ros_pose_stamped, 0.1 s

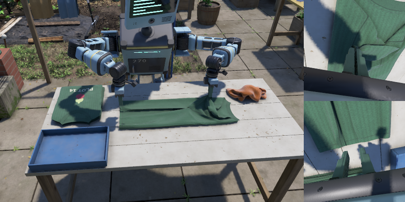R 554 -168 913, 0 0 -100, 100 1 0, 24. L 473 369 875, 19 0 -98, 98 0 19, 3. Base. Camera 1661 -64 1798, -78 5 -63, 6 100 0
right_pose: {position: {x: 0.5538, y: -0.1683, z: 0.9126}, orientation: {x: 0.704, y: 0.710, z: -0.002, w: 0.001}}
right_gripper: {position: 0.0244}
left_pose: {position: {x: 0.4728, y: 0.3690, z: 0.8754}, orientation: {x: 0.704, y: 0.704, z: 0.067, w: 0.065}}
left_gripper: {position: 0.0026}
base: {forward: 0.0000, left: 0.0000, turn_left: 0.000}

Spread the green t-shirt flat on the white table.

right_pose: {position: {x: 0.5538, y: -0.1682, z: 0.9126}, orientation: {x: 0.704, y: 0.710, z: -0.002, w: 0.001}}
left_pose: {position: {x: 0.4644, y: 0.3698, z: 0.8699}, orientation: {x: 0.702, y: 0.702, z: 0.088, w: 0.085}}
left_gripper: {position: 0.0012}
base: {forward: 0.0000, left: -0.0001, turn_left: 0.000}
